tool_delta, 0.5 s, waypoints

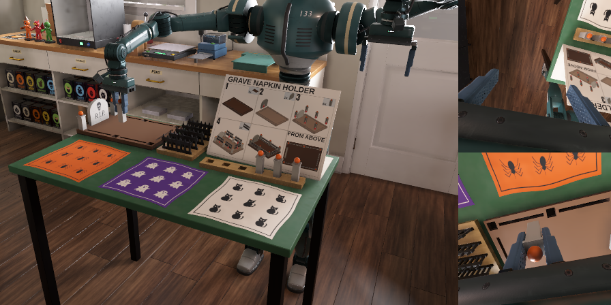R -387 497 1428, 0 100 1, -91 0 42, 25. L 446 260 1144, 0 100 0, -90 0 43, 110. Base. Camera 634, 1 42 91, 100 -2 0

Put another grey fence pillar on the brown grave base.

R498540552500499500475 L500500501 B500500500
